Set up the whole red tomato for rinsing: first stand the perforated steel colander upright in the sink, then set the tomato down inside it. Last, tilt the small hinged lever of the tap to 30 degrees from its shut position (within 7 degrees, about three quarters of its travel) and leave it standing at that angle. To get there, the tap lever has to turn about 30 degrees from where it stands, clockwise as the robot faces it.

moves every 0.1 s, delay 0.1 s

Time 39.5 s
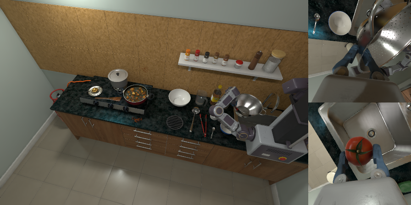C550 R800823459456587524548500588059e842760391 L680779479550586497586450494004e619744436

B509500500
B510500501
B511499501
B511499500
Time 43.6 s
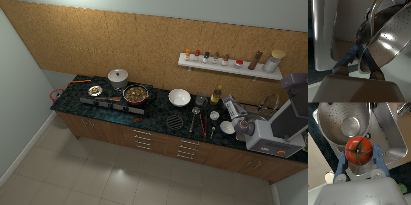C550 R803823470456587524548500588059e845759403 L741858477550587497587450495004e668771485

L543536508e543536495
L542535508e541534492
L538534508e538534489
L533535506e534534487
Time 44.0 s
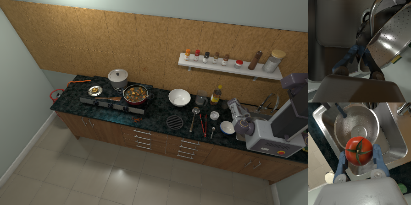C550 R803823470456587524548500588059e845759403 L755871480550587497587450495004e683782484

L525534504e527532486
L516534503501500499500e521530486
L509530502e516526487
L504526501501500500500e512521489
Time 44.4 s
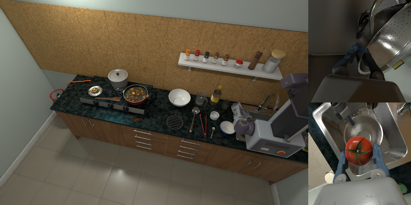C550 R803823470456587524548500588059e845759403 L764883481550587497587450495004e693792480

L501519501500500501500e509515492
L500512500500500501500e506510494
Re501503500 L500506501e503506497
L500503500500500500500e502503499
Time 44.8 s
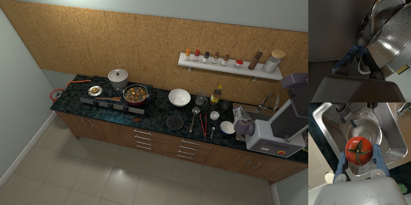C550 R803823470456587524548500588059e845759403 L764890481548588497588452495004e696798477

L500501500e502502500
Le501501500
hold
hold
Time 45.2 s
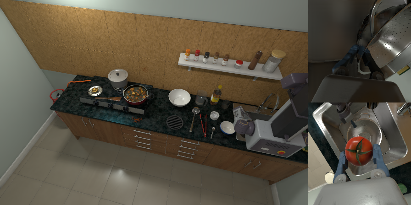C550 R803823470456587524548500588059e845760403 L764891481548588497588452495004e697798476

L500501500500500501534
hold
hold
hold
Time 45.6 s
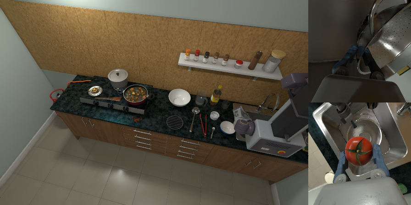C550 R803823470456587524548500588059e845760403 L764891481547588497588453495015e697798476

hold
hold
hold
hold
